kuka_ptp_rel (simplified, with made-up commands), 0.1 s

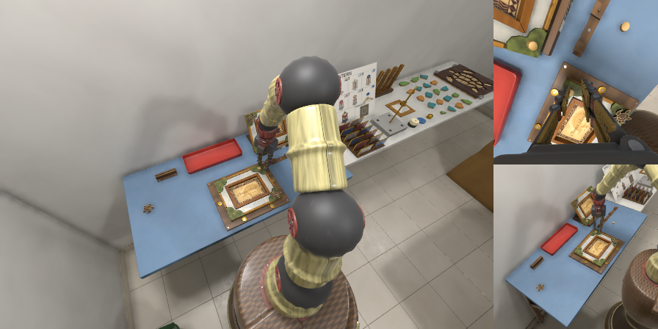R joints 26 13 39 93 0 34 -141, 505 -225 74, 0 0 -100, -91 -42 0, 26. Torso joints 268. Base. Camera 40 152 899, 50 -30 -81, -52 -86 0

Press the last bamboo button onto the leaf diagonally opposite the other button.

PTP_REL {A1 2.42, A2 0.46, A3 -0.34, A4 -0.68, A5 -0.02, A6 0.56, A7 -2.40}
GRIP(32.8)
